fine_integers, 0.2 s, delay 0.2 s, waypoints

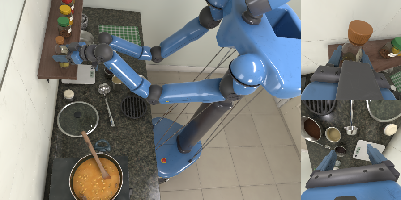R 602 -216 1059, 0 0 -100, 92 40 0, 94. L 799 -24 1364, 85 -31 -42, -34 -94 0, 55. Camera 616 732 2202, -20 -52 -83, -98 9 18
60232,-21582,105912,17182,26281,-68,9400,79919,-2449,136401,24663,-4330,15730,5453

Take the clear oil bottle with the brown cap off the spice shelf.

60217,-21541,105951,17180,26280,-67,9400,78865,-2137,138003,24680,-4315,15721,4976
